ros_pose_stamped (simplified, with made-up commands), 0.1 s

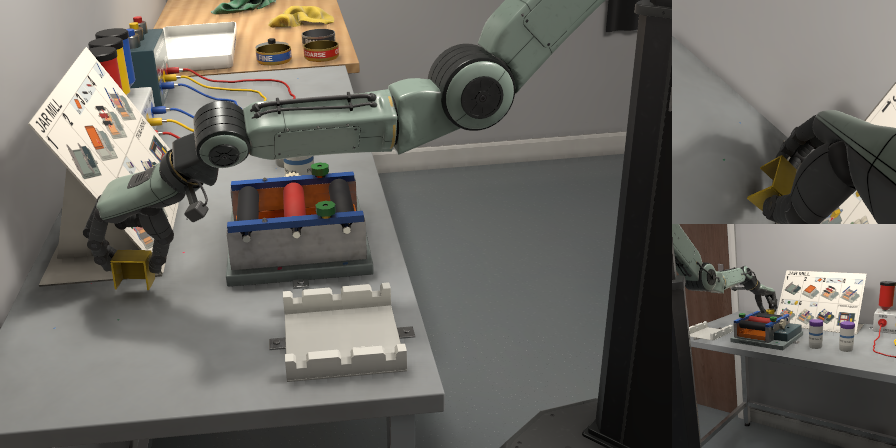R 679 -506 61, -3 -27 -96, 65 -74 19, 46, tips 20 22 149, 30 87 150, 8 88 150, -13 49 70. Base. Camera 1210 492 646, -62 -65 -45, -70 71 -5
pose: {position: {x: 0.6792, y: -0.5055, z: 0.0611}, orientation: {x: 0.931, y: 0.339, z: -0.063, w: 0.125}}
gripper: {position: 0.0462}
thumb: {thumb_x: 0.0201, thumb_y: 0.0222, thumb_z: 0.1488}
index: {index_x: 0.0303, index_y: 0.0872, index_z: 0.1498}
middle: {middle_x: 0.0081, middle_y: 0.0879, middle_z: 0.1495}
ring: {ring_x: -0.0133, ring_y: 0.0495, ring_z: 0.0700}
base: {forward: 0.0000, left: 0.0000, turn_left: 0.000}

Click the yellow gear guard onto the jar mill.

pose: {position: {x: 0.6745, y: -0.5059, z: 0.0951}, orientation: {x: 0.925, y: 0.345, z: -0.037, w: 0.154}}
gripper: {position: 0.0315}
thumb: {thumb_x: 0.0221, thumb_y: 0.0492, thumb_z: 0.1428}
index: {index_x: 0.0293, index_y: 0.0742, index_z: 0.1478}
middle: {middle_x: 0.0081, middle_y: 0.0739, middle_z: 0.1465}
ring: {ring_x: -0.0133, ring_y: 0.0502, ring_z: 0.0679}
base: {forward: -0.0001, left: 0.0000, turn_left: 0.000}
